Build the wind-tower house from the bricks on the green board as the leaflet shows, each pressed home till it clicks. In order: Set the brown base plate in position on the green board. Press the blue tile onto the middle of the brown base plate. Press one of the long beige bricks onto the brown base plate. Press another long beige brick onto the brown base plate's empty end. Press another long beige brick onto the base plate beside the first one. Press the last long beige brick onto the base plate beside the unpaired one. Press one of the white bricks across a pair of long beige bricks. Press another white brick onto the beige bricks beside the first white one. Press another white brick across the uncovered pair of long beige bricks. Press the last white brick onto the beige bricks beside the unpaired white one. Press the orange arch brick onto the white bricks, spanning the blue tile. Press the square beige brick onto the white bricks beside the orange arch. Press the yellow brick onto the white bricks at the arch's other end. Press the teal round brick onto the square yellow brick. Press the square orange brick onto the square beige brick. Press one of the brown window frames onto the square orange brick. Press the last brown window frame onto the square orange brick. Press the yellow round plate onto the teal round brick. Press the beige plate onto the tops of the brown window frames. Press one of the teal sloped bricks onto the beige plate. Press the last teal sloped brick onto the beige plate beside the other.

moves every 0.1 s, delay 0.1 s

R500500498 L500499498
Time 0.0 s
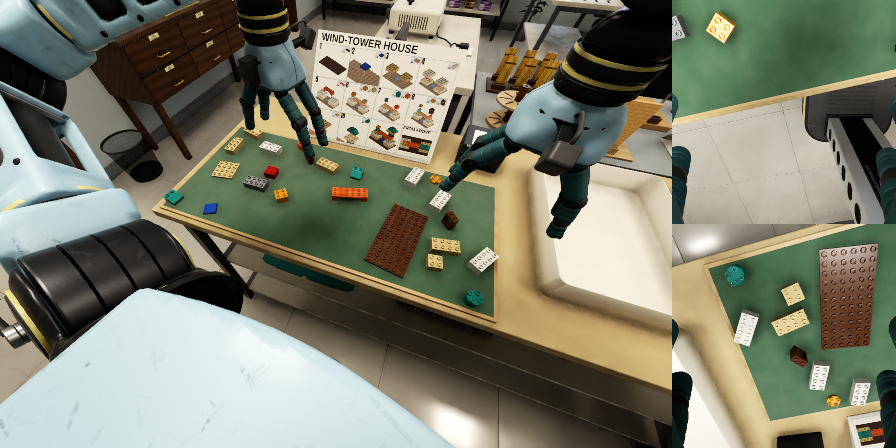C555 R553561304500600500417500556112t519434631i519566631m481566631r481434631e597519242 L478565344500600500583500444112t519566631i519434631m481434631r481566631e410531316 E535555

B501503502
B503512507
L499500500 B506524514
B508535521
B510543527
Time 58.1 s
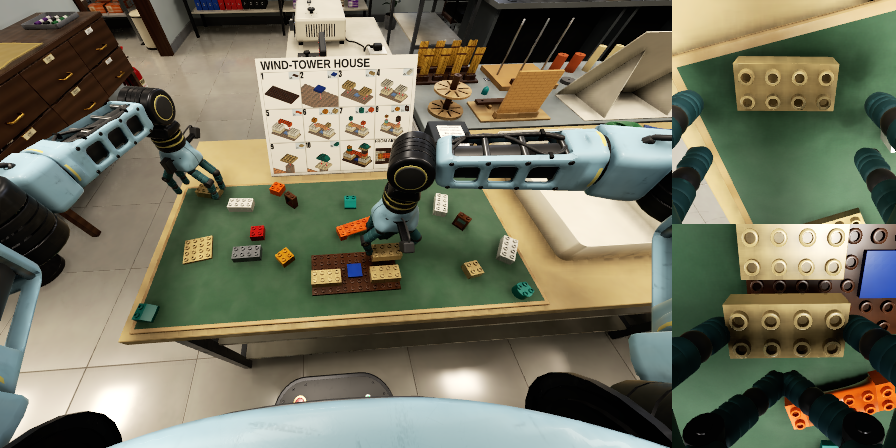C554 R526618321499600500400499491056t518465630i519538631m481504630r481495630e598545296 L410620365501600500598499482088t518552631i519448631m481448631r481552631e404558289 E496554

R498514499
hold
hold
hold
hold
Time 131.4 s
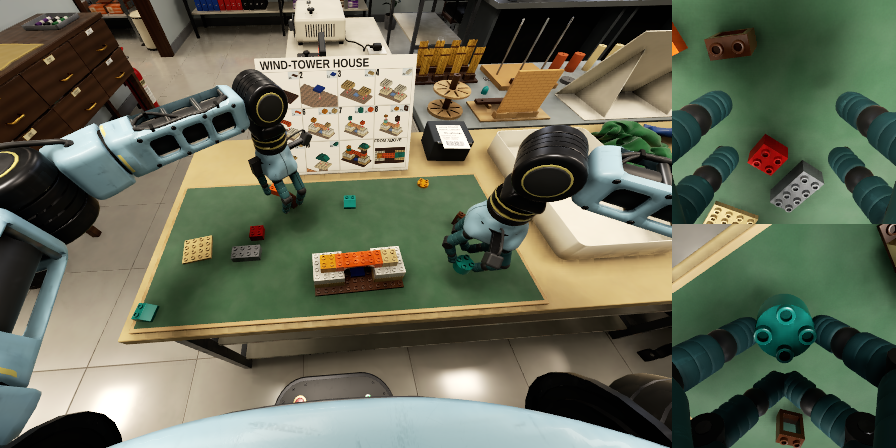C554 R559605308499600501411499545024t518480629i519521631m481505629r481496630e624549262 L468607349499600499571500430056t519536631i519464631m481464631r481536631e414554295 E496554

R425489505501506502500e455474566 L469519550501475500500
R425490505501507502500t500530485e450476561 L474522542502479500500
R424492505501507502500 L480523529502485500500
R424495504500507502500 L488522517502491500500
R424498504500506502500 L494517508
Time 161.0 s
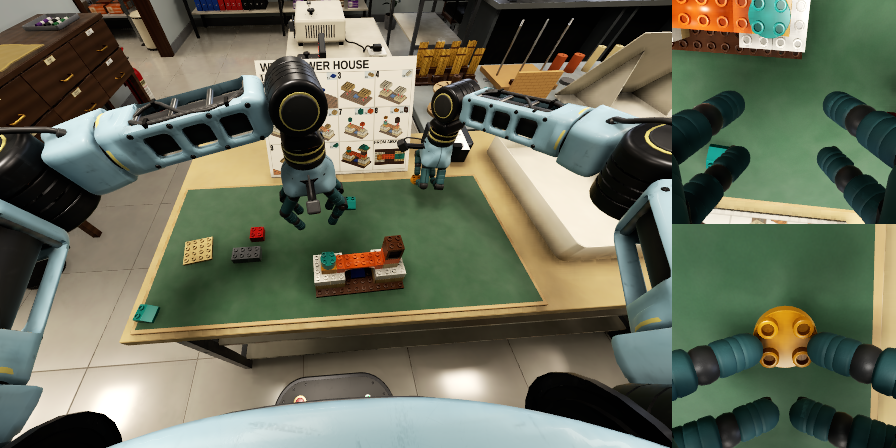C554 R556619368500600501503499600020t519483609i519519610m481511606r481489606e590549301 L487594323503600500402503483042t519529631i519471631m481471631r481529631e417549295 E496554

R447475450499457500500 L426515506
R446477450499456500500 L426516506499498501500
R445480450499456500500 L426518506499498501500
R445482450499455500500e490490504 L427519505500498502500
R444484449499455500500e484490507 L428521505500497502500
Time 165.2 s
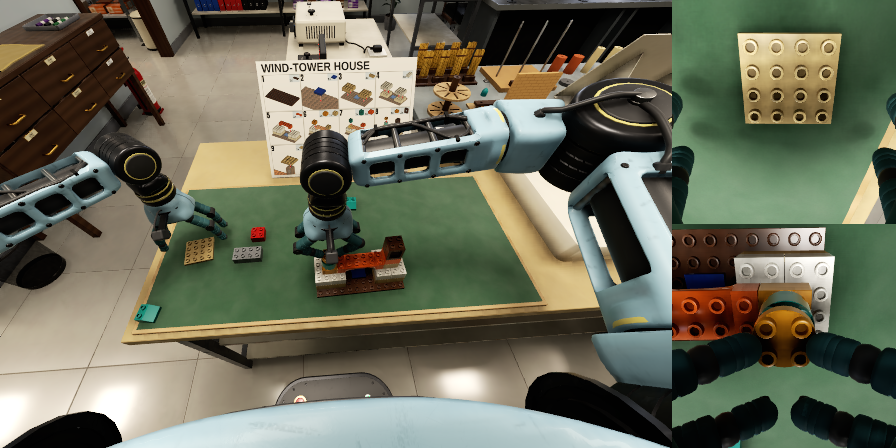C554 R496612314500600500401500489020t519482610i519518610m481511607r481489607e572542307 L417622329501600500403501475107t519562631i519438631m481438631r481562631e381559262 E496554

R501503498 L500501498t500488500i500511500m500511500r500489500
R501502498 L500501498t500488494i500511497m500511499r500489497
R500502499 L500501499t500488489i500511492m500511494r500489492
L500502499500499501500t500484482i500514486m500511488r500487486
R501501500 L500503499t500486485i500516483m500516482r500484483
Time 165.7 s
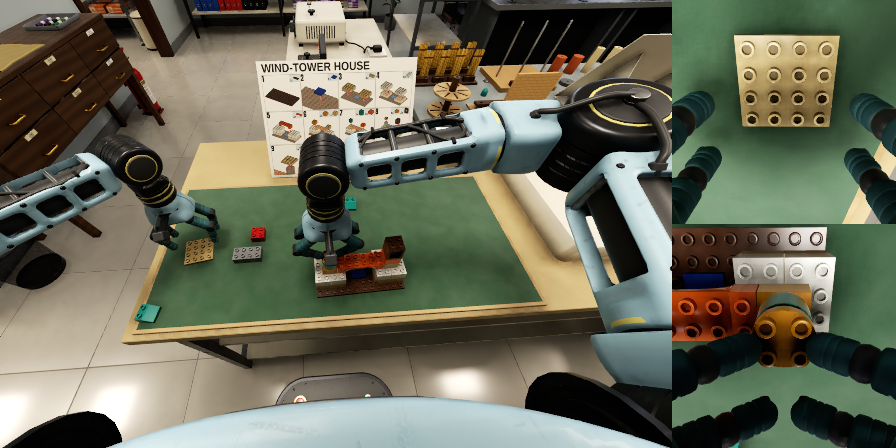C554 R496612314500600501401501489020t519482610i519518609m481511607r481489607e571542307 L417623329500600500403500475069t519541626i519456629m481455630r481544629e381559262 E496554

R502501500 L500503499t500489489i500513486m500514485r500487486
R502502499 L500503499t500491494i500509490m500511488r500490490
R502504499 L501504499t500491497i500508494m500509493r500491494
R501506499 L501505499t500494499i500508497m500508496r500492497
R501508499 L501509499i500506499
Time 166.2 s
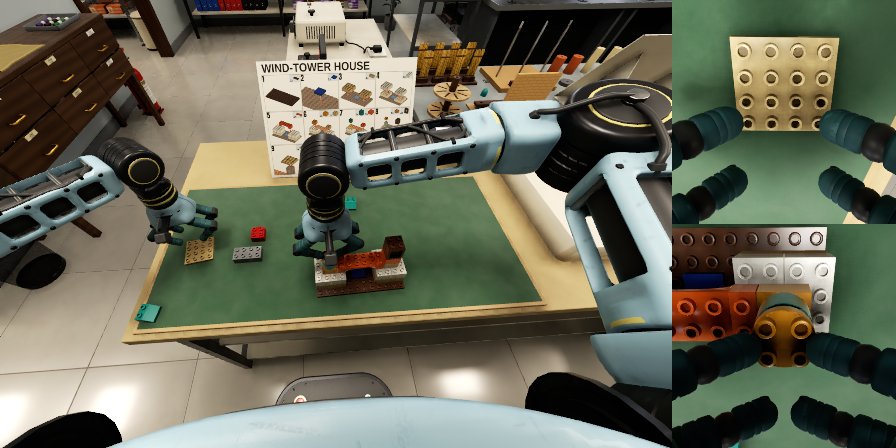C554 R496613314500600501401501489020t519482610i519518609m481511607r481489607e571542308 L417625329500600500403499475032t519522610i519474611m481474611r481526611e381560263 E496554

R501509499 L501514499t500495498i500505497m500505497r500495497
R501509499t500504498i500495498m500501500r500499500 L501518500t500498499i500503499m500503499r500497499
L501519500t500496498i500506497m500506497r500494497
R501504499 L501517499t500501501i500502501m500502501r500498501
R501501499 L501513499t500497499i500504498m500504498r500496498
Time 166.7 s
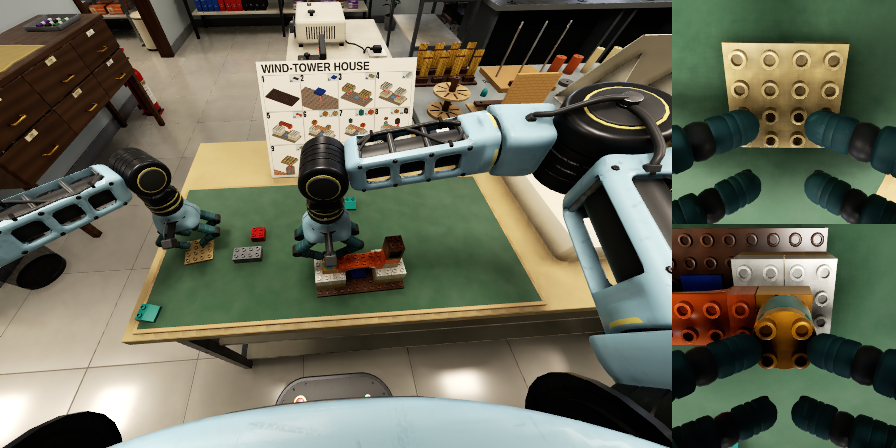C554 R496614314500600500401501489020t519482608i519518608m481512607r481488607e571543308 L417630329499600500403499475019t519517608i519482608m481481608r481518608e381562263 E496554

R501500499t500505498i500493497m500499499r500501499 L500508499t500501501i500499501m500500501r500501501
L501505499501500500500t500501501i500499501r500501501
Rt500504499i500495498m500500501r500500501 L501502499
Lm500499501
Li500498502
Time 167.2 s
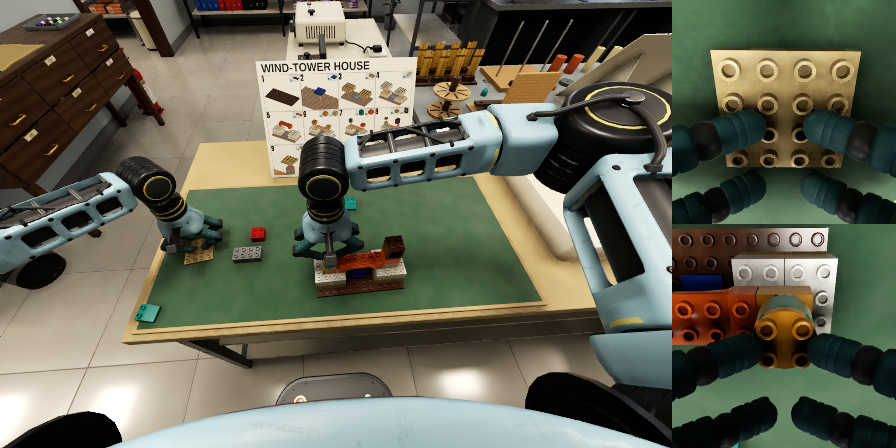C554 R496613314500600501401501489020t519482609i519518608m481511606r481489606e571543308 L417634329499600500403500475016t519516609i519484608m481483608r481517609e381563263 E496554

Lt500502500
Lt500502500i500497502
Lt500502501i500497503
Lt500498501i500501502m500503500r500497500
Lt500496501i500503502m500505500r500495500
Li500504501
Lt500495500i500505500m500505500r500495500
Lt500501500i500499500m500505500r500495500
Lm500505500r500495500
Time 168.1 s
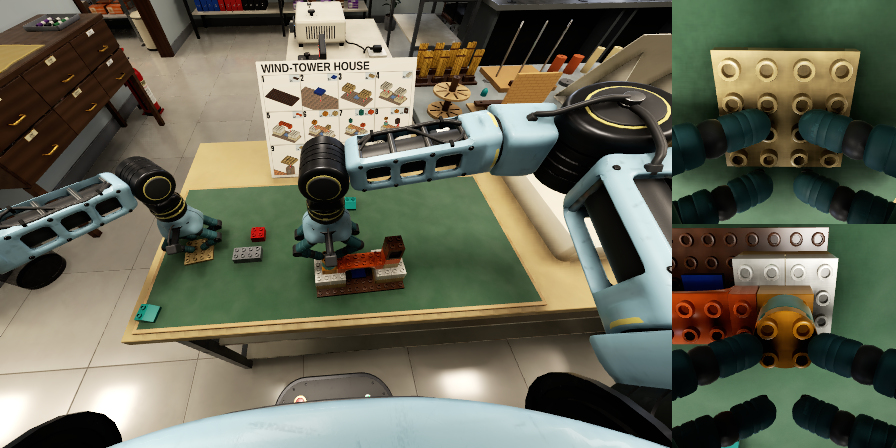C554 R496613314500600501401501488020t519483609i519519609m481512607r481488607e571543308 L417634329499600500403500475012t519514609i519486609m481487609r481512609e381563263 E496554

Lm500505500r500495500
Lm500505500r500495500
Lm500503500r500498500
Lt500498499i500504498m500503497r500497497
Lm500502497
Lt500497499i500505498m500503497r500497497
Lr500497498
Lt500496498i500506497m500504497r500496497
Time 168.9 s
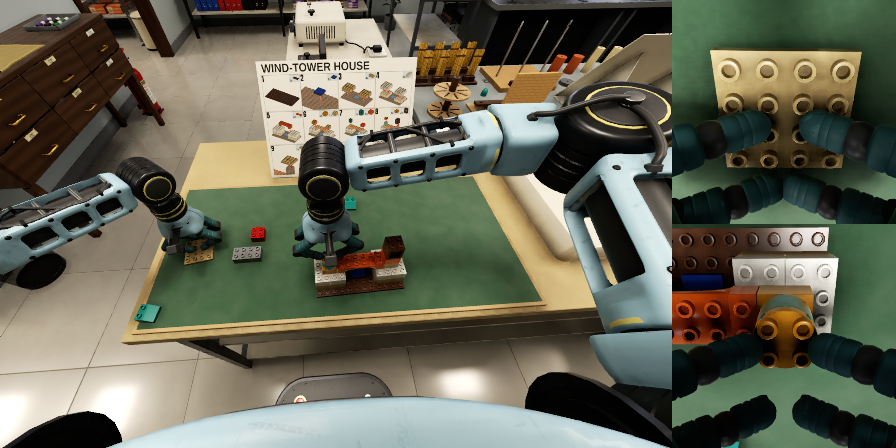C554 R496613314501600501401501488020t519483609i519519609m481512607r481488607e571543308 L417634329499600500403500475012t519515609i519486608m481494607r481506608e381563263 E496554

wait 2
R500500499t500502499i500497499 Lt500495497i500508495m500505496r500495496
R500498499t500501500i500499500 L501499499
R501493499t500498500i500502500m500502500r500498500 Lt500494497i500509495m500506496r500494496
R502486500t500496500i500504500m500504500r500496500
R507481507500501500500t500492500i500507501m500511501r500489501 L501498499t500493496i500510494m500507495r500493495
R513479516t500492502i500507502m500513503r500487503 L501497499t500493495i500511492m500508494r500492494
R523482531500502500500 L501493499
R533487543500502500500m500506503e521497494 L502488499t500492494i500512491m500509493r500491493
